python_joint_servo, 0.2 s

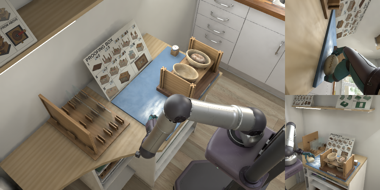R joints -47 64 1 98 116 -73 -76, 416 130 42, -18 -77 -61, 94 -32 12, 80, tips 15 0 124, 24 94 125, 6 96 125, -9 40 62, -21 40 56. Torso joints 813. Base. Camera 37 675 1283, 39 -42 -82, -74 -67 -1
arm.servo_j([-0.826, 1.121, 0.021, 1.713, 2.021, -1.281, -1.323])
arm.gripper.move(0.080)
arm.move_thumb(0.015, 0.000, 0.124)
arm.move_index(0.024, 0.094, 0.125)
arm.move_middle(0.006, 0.096, 0.125)
arm.move_ring(-0.009, 0.040, 0.062)
arm.move_little(-0.021, 0.040, 0.056)
torso.move(0.813)
base.move(0.000, 0.000, 0.000)

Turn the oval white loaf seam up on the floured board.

arm.gripper.move(0.063)
arm.move_thumb(0.015, 0.014, 0.125)
arm.move_index(0.023, 0.085, 0.126)
arm.move_middle(0.006, 0.090, 0.125)
arm.move_ring(-0.010, 0.040, 0.059)
arm.move_little(-0.020, 0.040, 0.054)
